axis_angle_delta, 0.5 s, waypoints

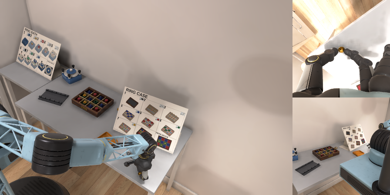R 429 -602 829, 4 3 -100, 59 81 5, 17, tips 0 -22 176, 30 125 157, 0 19 178, -30 125 157. Camera -209 -905 1987, 67 35 -65, 54 -83 11

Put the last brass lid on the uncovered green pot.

position: 0.0 0.1 -0.3; rotation: 0.21 0.21 0.95 0.9; gripper: 0.0; thumb: 0.0 0.6 -0.2; index: 0.0 -0.4 0.4; middle: 0.0 -0.9 -0.3; ring: 0.0 -0.2 0.2
